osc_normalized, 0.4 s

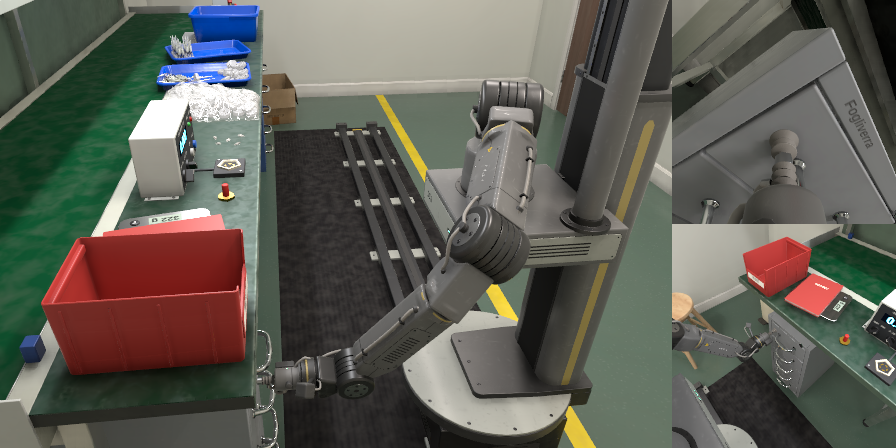R 592 268 55, 100 0 0, 0 -34 94, 40. Base. Camera 505 952 801, -10 -85 -52, -99 11 0

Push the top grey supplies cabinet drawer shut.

[-0.215, -0.005, 0.011, 0.002, 0.010, 0.002, -1.00, 0.000, 0.000, 0.000]
